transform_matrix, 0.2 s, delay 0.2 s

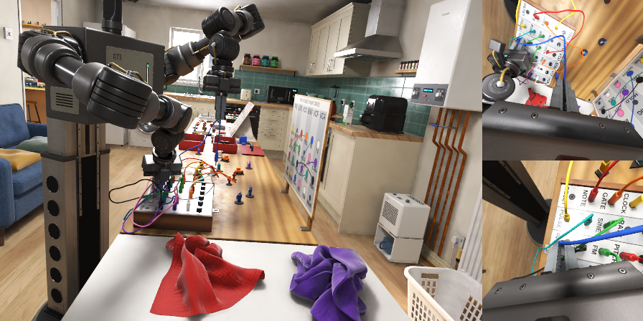R 289 -45 864, -37 31 -87, 64 77 0, 9. L 434 65 1103, 6 -7 -100, 77 64 0, 3. Base. Camera 908 -866 1215, -37 90 -23, 91 40 10
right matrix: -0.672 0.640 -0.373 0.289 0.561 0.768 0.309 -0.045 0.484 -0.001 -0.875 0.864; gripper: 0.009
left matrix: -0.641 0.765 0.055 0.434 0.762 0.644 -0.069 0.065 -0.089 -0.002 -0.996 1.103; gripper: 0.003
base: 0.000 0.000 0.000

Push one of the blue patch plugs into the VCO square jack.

right matrix: -0.672 0.640 -0.373 0.290 0.561 0.768 0.308 -0.045 0.484 -0.003 -0.875 0.866; gripper: 0.019
left matrix: -0.641 0.765 0.055 0.434 0.762 0.643 -0.069 0.065 -0.088 -0.002 -0.996 1.103; gripper: 0.000
